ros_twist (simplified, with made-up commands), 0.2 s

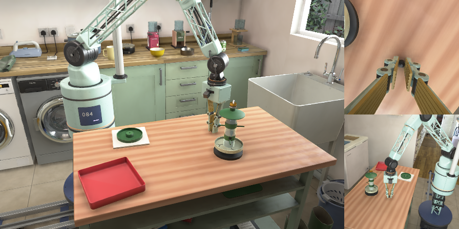R 540 589 26, 0 0 -100, -95 -32 0, 15. Camera 1646 1 703, -85 28 -44, 31 95 0

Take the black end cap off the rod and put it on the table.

twist: {linear: {x: 0.004, y: -0.001, z: 0.001}, angular: {x: 0.00, y: 0.00, z: 0.00}}
gripper: {position: 0.036}
